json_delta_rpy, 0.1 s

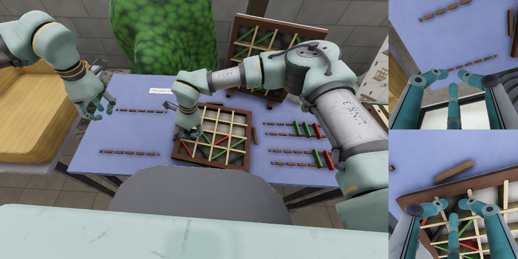R 434 52 41, -1 2 -100, 59 -81 -2, 23, tips 0 -20 147, 17 10 146, -16 10 145. L 414 328 176, 0 0 -100, 21 -98 0, 21, tips 0 18 147, 17 -9 147, -16 -9 147. Base. Camera 94 7 600, 54 4 -84, 7 -100 0

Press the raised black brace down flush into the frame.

{"right": {"position": {"x": 0.0, "y": 0.1, "z": -1.2}, "grip": 0.18, "middle": {"middle_x": -1.0, "middle_y": -0.1, "middle_z": 0.0}}, "left": {"grip": 0.14}}
